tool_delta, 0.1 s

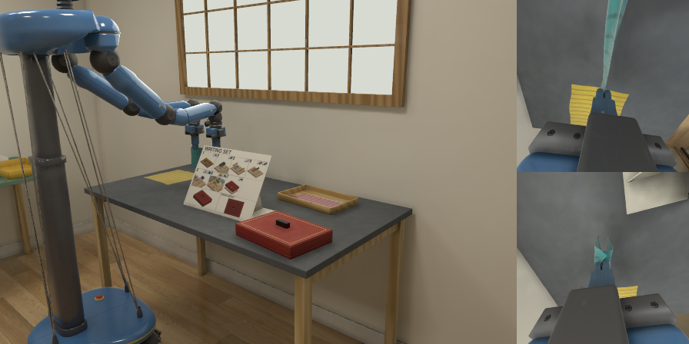R -225 447 2234, 0 100 1, -69 0 -73, 2. L -352 449 2354, 1 100 0, -69 0 -72, 2. Base. Camera 654, 0 25 97, 100 2 0

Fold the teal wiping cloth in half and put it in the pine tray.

R500500482500500500499 L500500482500500500498 B500500500
